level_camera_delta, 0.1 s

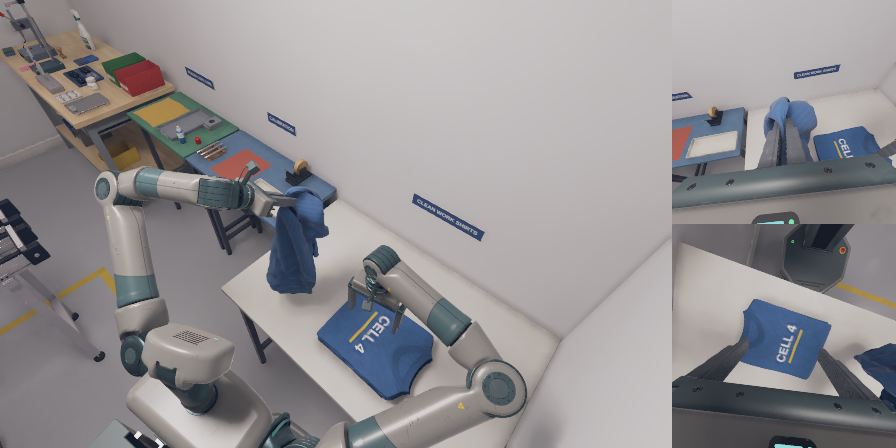R 109 958 510, 0 100 0, -84 0 54, 128. L -131 734 760, 57 61 54, 70 -1 -72, 8. Base. Camera 1276, 0 74 67, 100 0 0

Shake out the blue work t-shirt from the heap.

R500500500500500500500 L495432506511502488497
